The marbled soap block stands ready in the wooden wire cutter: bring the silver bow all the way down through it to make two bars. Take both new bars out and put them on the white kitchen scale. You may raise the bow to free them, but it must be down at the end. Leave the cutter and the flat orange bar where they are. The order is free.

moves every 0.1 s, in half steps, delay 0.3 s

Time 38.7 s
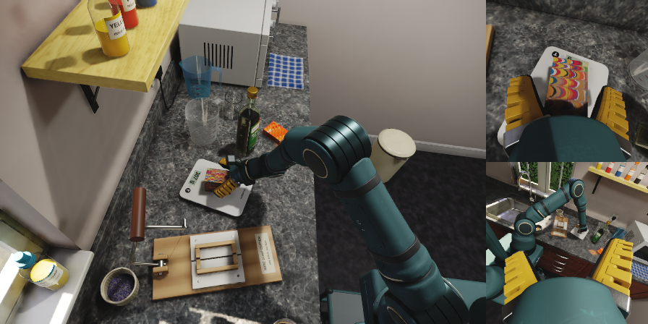C554 R672588342406531487475463589087e722569263 L494702375420560507510502599079e548601329

L491416461472516500500
L484418452469516499493
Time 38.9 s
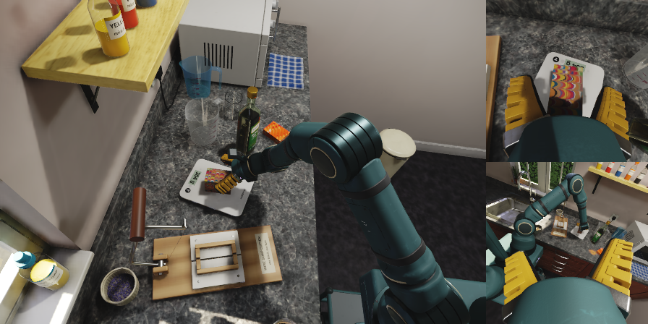C554 R672588341406531487475462589087e722569263 L496693373421561506514508599079e550594324

L479422448468516500500
L479422448468516500497
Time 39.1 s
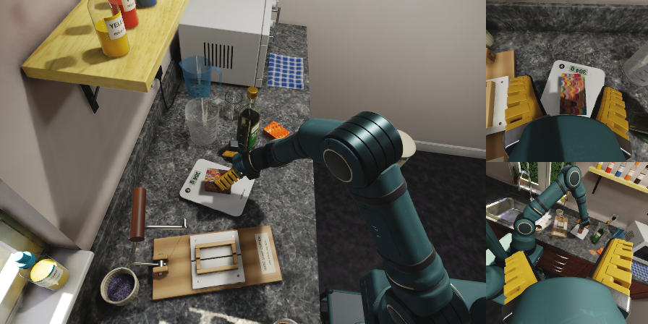C554 R672588341406531487475462589087e722569263 L495683369421562505520518596079e553588317

L480422449469516499500
L479420448469516499497
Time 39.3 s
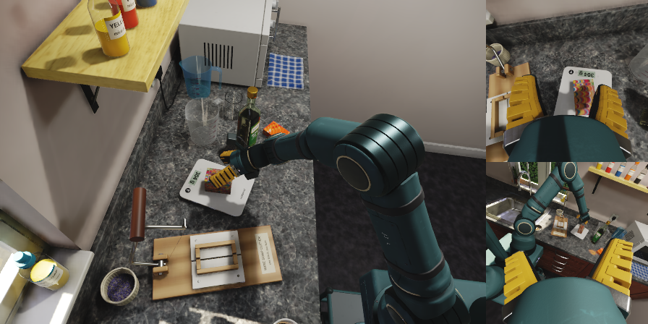C554 R672588341406531487475462589087e722569263 L493677365422562503524526593073e554585313

L479420448468518500500
L479420448468518500497
